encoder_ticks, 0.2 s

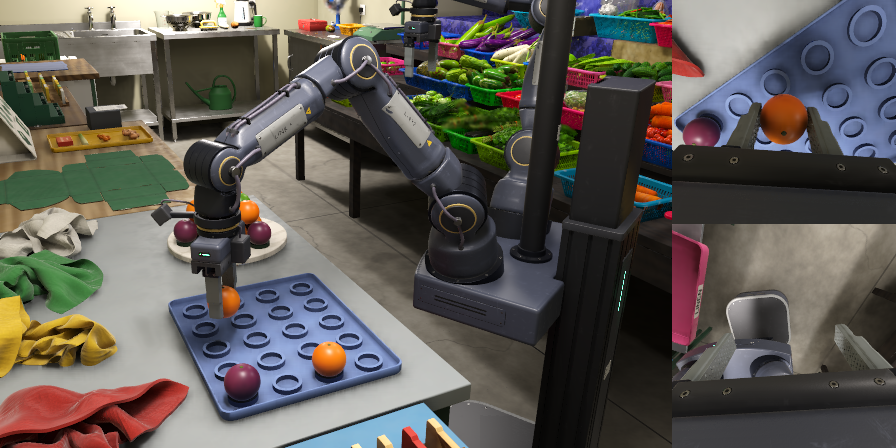R joints -2 6 19 77 -21 104 17, 385 -225 330, 0 0 -100, 0 -100 0, 110. L joints 26 28 -61 76 22 70 -60, 237 663 87, 0 0 -100, 40 -92 0, 48. Torso joints 462. Base. Camera -442 1309 586, 54 -76 -37, -81 -58 0
2023,2114,2263,2929,1807,3228,2246,110,2348,2369,1356,2907,2302,2840,1364,48,462,0,0,2048

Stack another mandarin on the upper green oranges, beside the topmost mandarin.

2023,2113,2263,2930,1808,3228,2245,110,2223,2347,1329,2948,2258,2831,1473,45,462,0,0,2048
